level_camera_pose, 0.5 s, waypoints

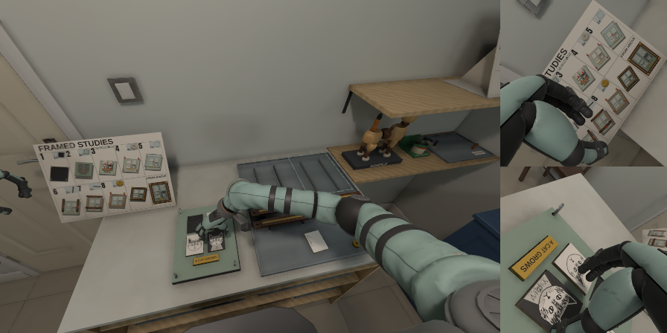R -115 599 304, 0 100 0, -98 0 -19, 62, tips 13 2 105, 20 77 106, 5 76 105. L -525 355 257, 0 100 0, -5 0 -100, 30, tips 12 -18 104, 17 -61 105, 4 -61 105. Base. Head -12 42. Camera 667, 0 69 72, 100 0 0
R471650326500600500402500481062t500500500i500500500m500500500 L369589314500600500495500400030t500500500i500500500m500500500 B500500500 E500500

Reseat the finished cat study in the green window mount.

R471652326500600500402500481062t500501500 L369589314500600500495500400031
